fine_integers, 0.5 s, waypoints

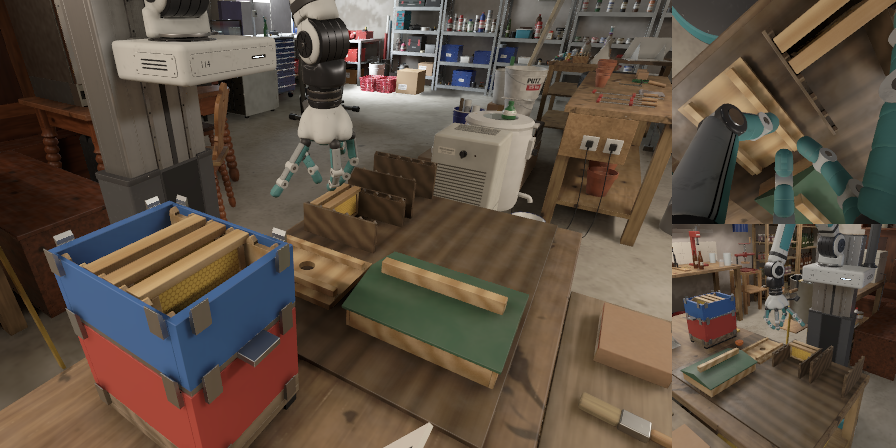R 462 -68 171, -2 9 -100, 99 -10 -3, 26, tips 0 -21 146, 112 -37 129, 12 17 146, -12 17 146, -112 -36 130. Base. Camera 814 -729 467, -40 79 -47, 89 45 1
46234,-6827,17052,-22742,-20519,-739,2615,0,-2138,14643,11227,-3657,12930,1225,1698,14618,-1225,1694,14611,-11161,-3629,13037,0,0,0

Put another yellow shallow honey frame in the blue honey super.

44277,4740,11307,-22734,-20505,-822,2632,0,-2136,14648,11225,-3661,12933,1253,1690,14617,-1230,1687,14609,-11374,-3717,12818,-13,21,0
